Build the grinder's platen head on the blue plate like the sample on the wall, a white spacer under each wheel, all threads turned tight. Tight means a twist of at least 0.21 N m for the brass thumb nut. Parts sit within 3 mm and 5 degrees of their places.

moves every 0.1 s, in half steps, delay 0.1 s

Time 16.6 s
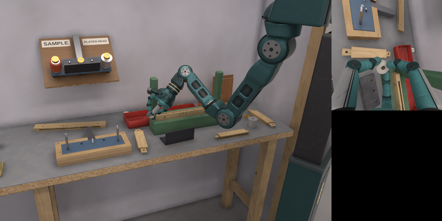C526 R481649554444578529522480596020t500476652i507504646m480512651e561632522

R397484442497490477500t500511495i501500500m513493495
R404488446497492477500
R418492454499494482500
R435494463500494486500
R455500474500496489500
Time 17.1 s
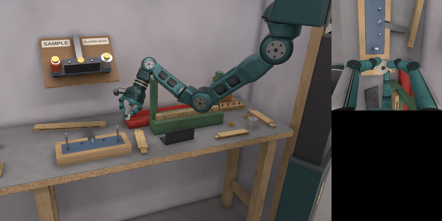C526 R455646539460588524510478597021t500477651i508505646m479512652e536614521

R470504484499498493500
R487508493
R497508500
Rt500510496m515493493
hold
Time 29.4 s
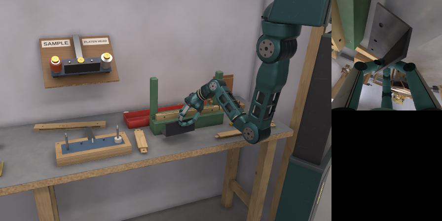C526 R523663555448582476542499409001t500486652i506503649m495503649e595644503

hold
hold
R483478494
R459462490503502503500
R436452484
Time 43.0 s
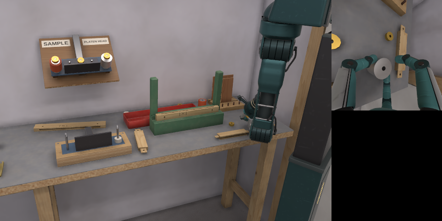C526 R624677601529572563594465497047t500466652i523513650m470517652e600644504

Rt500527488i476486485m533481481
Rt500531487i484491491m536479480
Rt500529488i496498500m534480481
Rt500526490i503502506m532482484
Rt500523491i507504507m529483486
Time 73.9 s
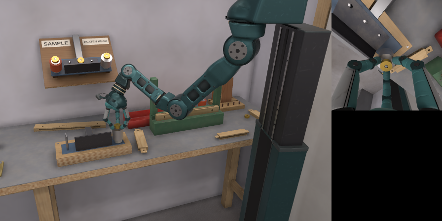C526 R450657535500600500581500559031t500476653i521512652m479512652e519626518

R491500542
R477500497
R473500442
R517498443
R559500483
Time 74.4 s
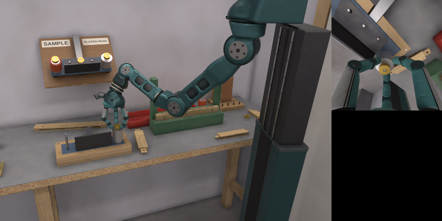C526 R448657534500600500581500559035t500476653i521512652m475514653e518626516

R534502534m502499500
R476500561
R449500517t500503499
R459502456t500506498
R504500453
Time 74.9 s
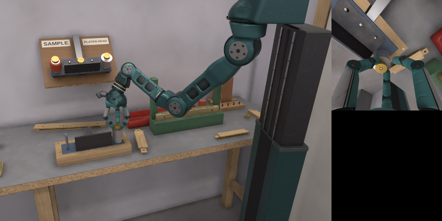C526 R448657538501600500581499559036t500475653i521512652m474515654e516624518

R545500486t500501500m506496498
R532502507t500499500
R497500514t500499500m501500500
R484500513
hold
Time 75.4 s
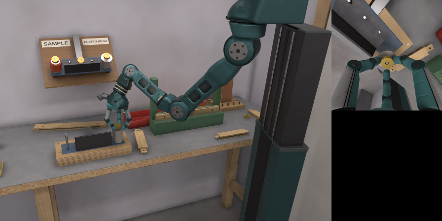C526 R451657535500600500581500559033t500475652i522512653m479512652e519626518

hold
hold
hold
hold
R499500501499488501500t500499500i501501500m499501500
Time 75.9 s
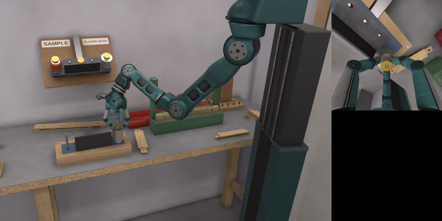C526 R451657535500600500581500559032t500475652i521512652m479512653e519626518

R499500501500478500500
R500500500500474500500
R501498499500472500500
R501500499500472500500
R500500500500474500500
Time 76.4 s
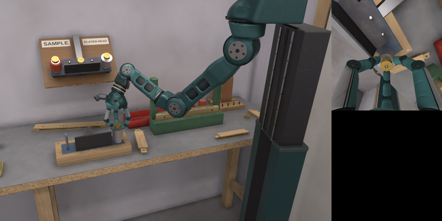C526 R451657535500600500566500575034t500474652i522513652m478513653e516623519

R499500501500484500500
hold
hold
hold
hold
hold
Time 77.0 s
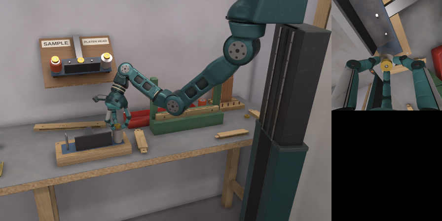C526 R450658535500600500559500581034t500474652i522513652m478513653e516622520

R499500499
hold
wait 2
Rt500505500i495497500m505497500
Rt500511500i490494500m510494500
Rt500504499i495497498m506497498
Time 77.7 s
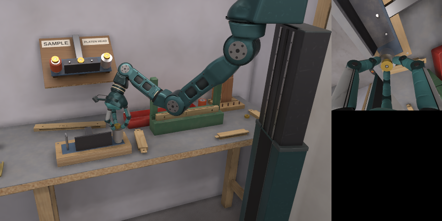C526 R450658535500600500559500581026t500479653i519511653m481511653e515622520

Rt500510495i485491491m516491491
Rt500520488i473485481m527484480
Rt500526484i467481475m533481474
R499498499500508500500t500525485i469482477m532482476
R499496499500522500500
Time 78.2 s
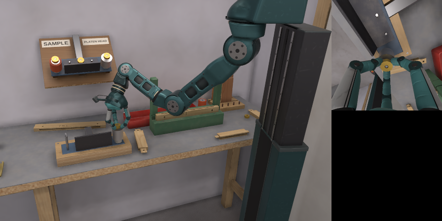C526 R450658535500600500561500579022t500481651i516509651m483510651e516623520

R499496499500532500500
R499496499500536500500
R499496499500532500500
R500496500501522501500
R500496500501516501500
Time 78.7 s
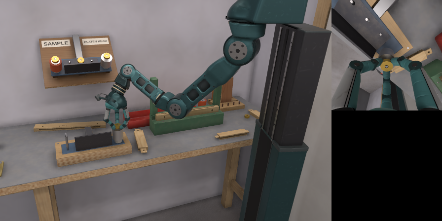C526 R451658535500600500579500561022t500481651i517510651m484510651e518625518

R500500500500498500500
hold
hold
hold
hold
R499498499500512500500
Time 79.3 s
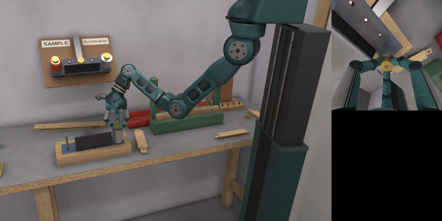C526 R451658535500600500578500562022t500480651i517510651m484509651e518625518

R499496499500522500500
R499496499500526500500
R499496499500528500500
R499496499499528501500
R499496499499526501500
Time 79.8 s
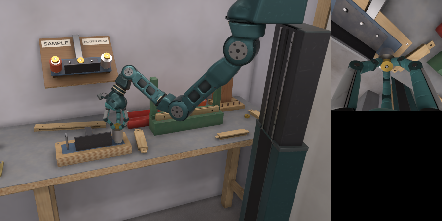C526 R450658535501600500589500545022t500481651i517510651m484509651e520627516

R500496500501518501500
R501496501t500518491i475485484m523486485
R501494501t500506498i490494496m509495496
Rt500499500i499500500m499500500
Rt500499500i501500500
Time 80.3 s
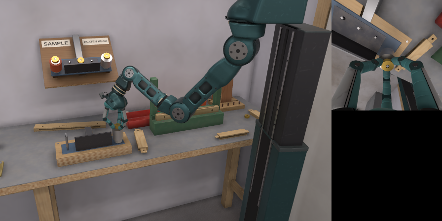C526 R450658535500600500593500537023t500481651i519511652m484509652e521628515

R501496501t500498499m499501499
Rt500498499i501501499m499501499
Rt500497499i503502499m498501499
Rt500497500m498501500
R500498500t500499500i502501500m498501500
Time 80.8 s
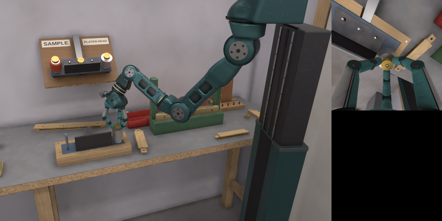C526 R450657535500600500593500536030t500477650i521512652m481511651e520628515

R501476499500500503500t500498502i501501501m497502501
R503454497503500508500t500495502i503502501m494503501
R506452497508500523500t500492502i506503501m492504501
R510462493511498537500t500493500
R516470490514498548500i504502500
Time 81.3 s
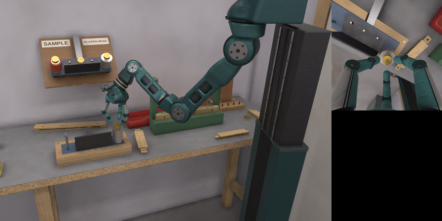C526 R451648535487599504593510536044t500470653i526515653m474515652e525631514

R520478489520500554500t500498500
R521484487521500552500
R520488486520498548500
R517492489517498542500
R513496493513500533500
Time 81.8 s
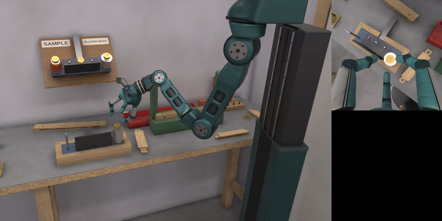C526 R454642532444581519579544543050t500467652i529517653m471516653e550642501

R506498497507500518500
hold
hold
hold
hold
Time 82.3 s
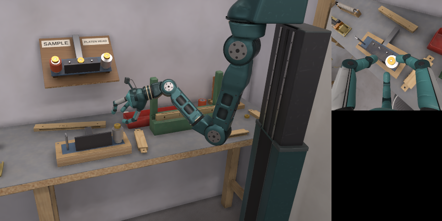C526 R455642531435573523573551545050t500467652i529517653m471516653e555643499

B500500505
B500500519
R501500499 B500500537
R500500497 B500500551
B500500555
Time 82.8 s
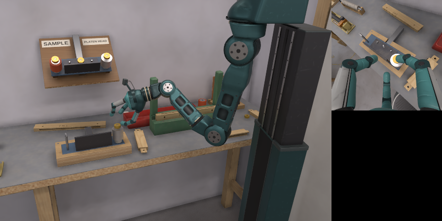C526 R453642522434573518570551550050t500467652i529517653m471516653e555644496

R500500497 B500500550
B500500536
B500500516
R500500506 B505500501
B514500493
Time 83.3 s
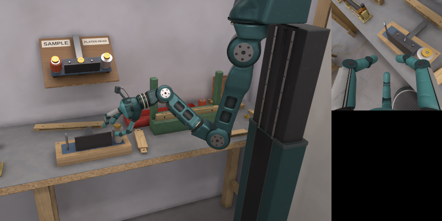C526 R451642503432573509562551559050t500467652i529517653m471516653e554644492

B525500491
B535500489
B544499486
B551499483
B558499483
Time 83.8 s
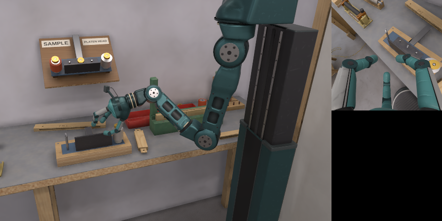C526 R434642505432573512565551556050t500467652i529517653m471516653e535644488

B563499482
B565499480
B567499479
B566499479
B564499480
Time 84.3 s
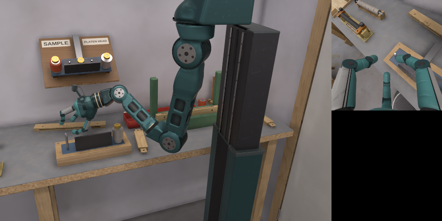C526 R401642507433573517569551551050t500467652i529517653m471516653e500644483

B560499481
B555499483
B547499485
B538499489
B529499492
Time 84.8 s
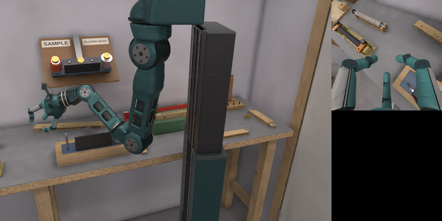C526 R373642511435573521572551547050t500467652i529517653m471516653e472643481

B519500495
B509500498
hold
hold
hold
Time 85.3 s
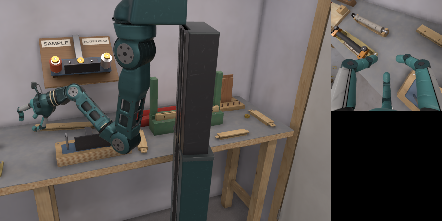C526 R367642512435573522573551546050t500467652i529517653m471516653e467644481

hold
hold
hold
hold
hold
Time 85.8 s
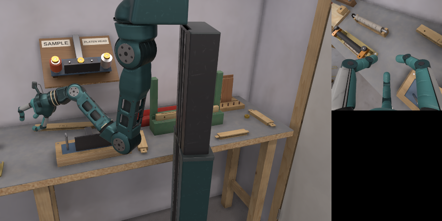C526 R367642512435573522573551546050t500467652i529517653m471516653e467644481

R511508520499506501500
R522520543497514503500
R532530564494522503500
R542536577493528504500
R551542585494532506500
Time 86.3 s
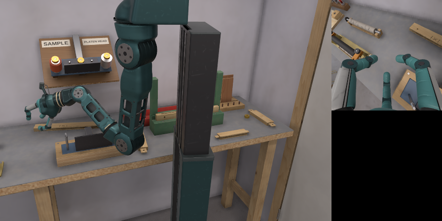C526 R373646523437572528577554535050t500467652i529517653m471516653e472644479

R556544591496536504500
R559546591496538504500
R560544589496538504500
R563542587497540503500
R565538588499540504500
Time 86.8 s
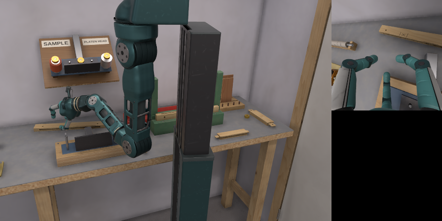C526 R389658548445571544581559505050t500467652i529517653m471516653e478644476

R566534589499540507500
R566528592497538508500
R565520596496536510500
R565512599493534510500
R565506599491532508500
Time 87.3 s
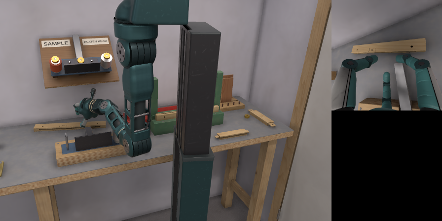C526 R407666574458570558572565475050t500467652i529517653m471517653e476644479

R567504599489530508500
R569504601486528508500
R569504601482526507500
R569506598479524504500
R570510594476524501500
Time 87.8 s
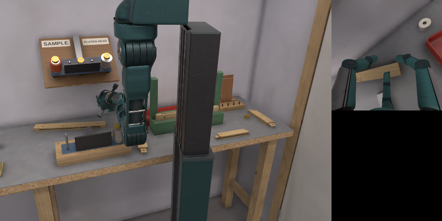C526 R427668601468575558557564448050t500467652i529517653m471517653e473641498

R570514591472522500500
R569514587472520500500
R561514575476518498500
R548514560480514497500
R532514541486510497500
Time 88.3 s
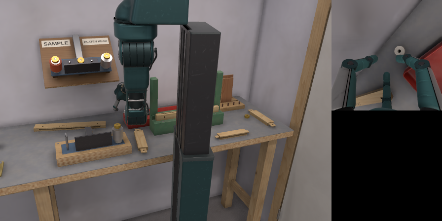C526 R445672624477587543545549425050t500467652i529517653m471517653e473630522

R523514526492506497500
R510512510496504499500
R503508503
hold
hold
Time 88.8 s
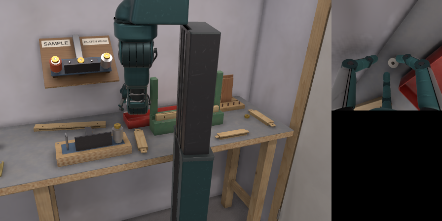C526 R449675628479590538542543420050t500467652i529517653m471517653e474627527

hold
hold
R496512501
R493524501501498499500
R494528500
R499528499
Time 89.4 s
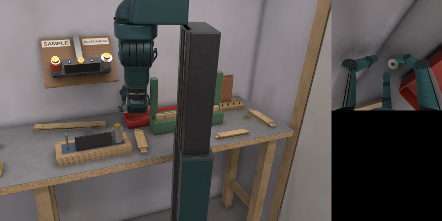C526 R448679629480590539543544421050t500467652i529517653m471517653e473627527

R500524500
R500518500t500503500i497498500m503499500
R500510500t500508500i493496500m507496500
R501508499t500512500i489494500m510494500
R500504500t500503499i495497499m505497499
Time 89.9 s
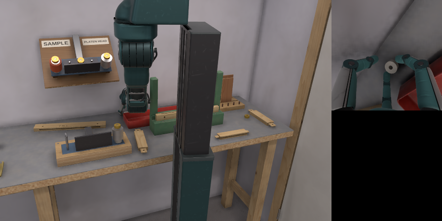C526 R448684629480590539543544421040t500472653i525514653m475514653e473626528

Rt500501500i499499500m501500500
Rt500501500i498499499m502499499
Rt500507498i491495497m508495497
Rt500511496i486492494m514492494
Rt500511495i483490492m517490492
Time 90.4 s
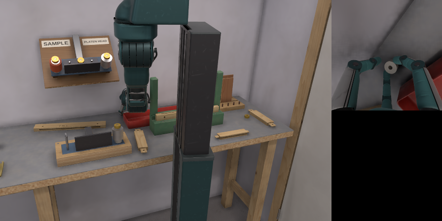C526 R448684629480590539543544421030t500480651i521512653m479512652e473626528

Rt500507497
Rt500503499
hold
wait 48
R500498500t500497501i488493494m512493494
R500492500t500499500i486492493m514492493
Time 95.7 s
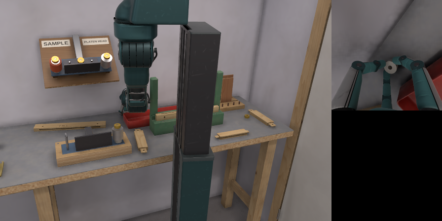C526 R448684629480590539543544421023t500488648i521512652m479512652e473626528

R501484499i485491493m515491493
R500476497t500501500
R499470499t500501500i484491493
R500468500
R500470500
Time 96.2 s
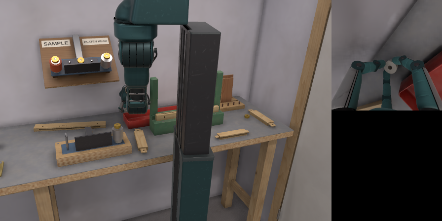C526 R448677628480590539543544421023t500488648i521512652m480512652e473627527

R500478500
R499486501
hold
hold
hold
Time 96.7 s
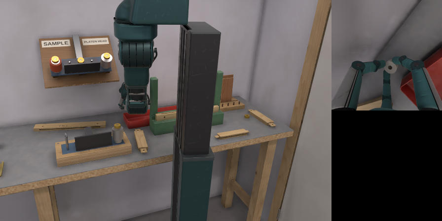C526 R448674629480590539543544421023t500488648i521512652m480512652e473627527

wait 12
R499486487507502501500
R496474473513502504500
R492468452521502507500
R488464433530502507500
R483464412534500506500
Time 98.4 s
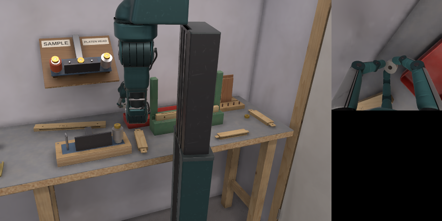C526 R446667620477582552539557428023t500488648i521512652m480512652e474636511

R478464398537496506500
R472466387533488502500
R469468381524484496500
R465472382516478490500
R462474382509472486500
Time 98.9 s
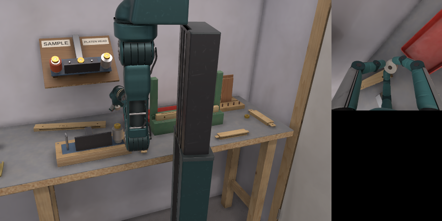C526 R438658590471567568547572450023t500488648i521512652m480512652e478644478

R459474385503466483500
R457474388500464483500
R452472390499460484500
R450470392497458486500
R444468398494456489500
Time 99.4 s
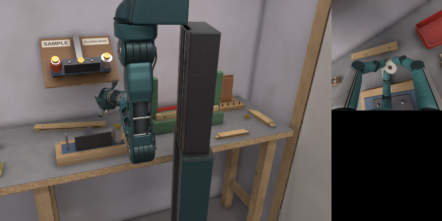C526 R426650559460571558571564471023t500488648i521512652m480512652e483643463

R438470401492454489500
R437474405486456489500
R437480411480456486500
R437488413475458486500
R437494416470460484500
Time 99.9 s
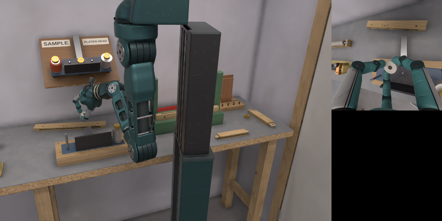C526 R409644533451582528585553494023t500488648i521512652m480512652e481644470

R442498425470462484500
R451502436473466487500
R462508450477474491500
R475510466484482496500
R487510482492490497500
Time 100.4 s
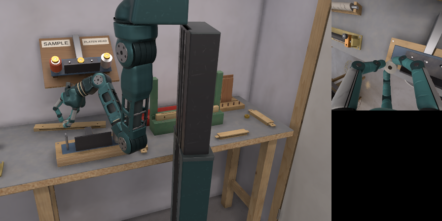C526 R397645516456590497590544508023t500488648i521512652m480512652e472644482

R496508496
R499504501
hold
hold
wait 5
R501516499
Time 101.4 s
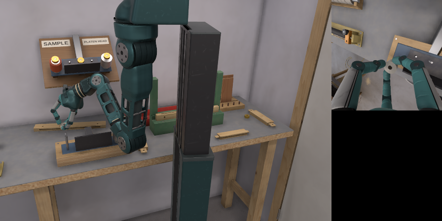C526 R397646516457590496590543508023t500488648i521512652m480512652e472644482

R501530499
R501528499
R501518499
R500516500
R500514500
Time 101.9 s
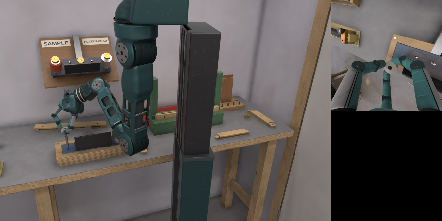C526 R397652515457590495590543508023t500488648i521512652m480512652e475644479

R500510500
R500508500
R500506500
hold
hold
